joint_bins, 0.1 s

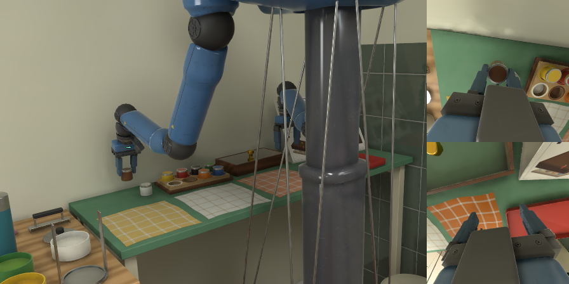R joints 23 14 102 0 -115 -23, 472 -383 110, 1 0 -100, 0 -100 0, 94. L joints 7 23 85 2 -92 -8, 624 271 98, 26 -1 -96, -4 -100 0, 43. Torso joints 770. Base. Camera -848 817 537, 82 -52 -22, -54 -84 -6

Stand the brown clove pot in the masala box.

128 128 128 128 128 128 255 120 125 134 126 125 135 104 128 128 128 128
